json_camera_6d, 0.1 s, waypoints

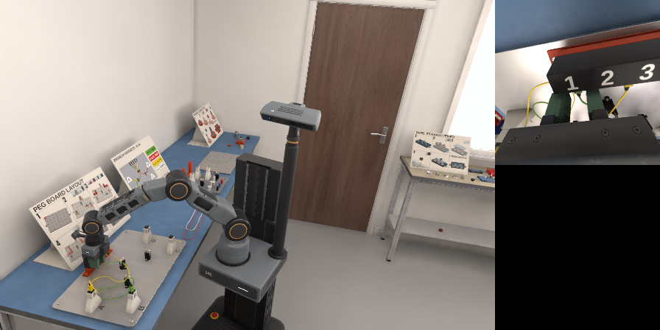R -595 384 1300, -10 91 41, 20 -39 90, 24. Base. Camera 987, 7 -91 -41
{"arm": {"position": [-0.595, 0.384, 1.300], "rotation": [-0.973, -0.178, 0.144, 0.204, -0.386, 0.900], "gripper": 0.024}, "base": [0.000, 0.000, 0.000]}

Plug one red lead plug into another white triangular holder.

{"arm": {"position": [-0.595, 0.326, 1.285], "rotation": [-0.973, -0.179, 0.144, 0.203, -0.386, 0.900], "gripper": 0.024}, "base": [0.000, 0.000, -0.001]}
